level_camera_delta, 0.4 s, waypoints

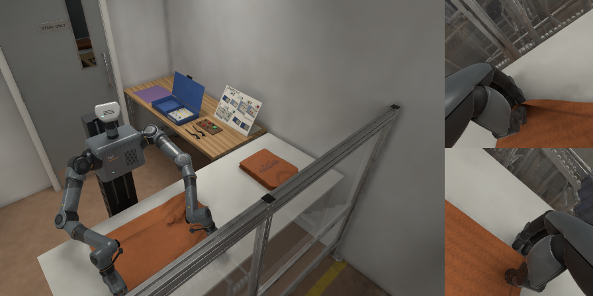R -433 1377 684, 0 100 1, 66 1 -75, 32, tips 17 23 124, 26 71 124, 6 73 124, -15 70 121. L -2 1380 915, -1 100 0, -76 -1 65, 3, tips 19 -44 117, 25 -60 122, 6 -67 123, -15 -69 121. Base. Camera 2195, 1 60 80, 100 -2 0

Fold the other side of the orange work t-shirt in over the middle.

R497503502500499500496t500503500i500496500m500496500r500496500 L497504502500500500497t500492498i499508498m500507498r501508500 B500500500
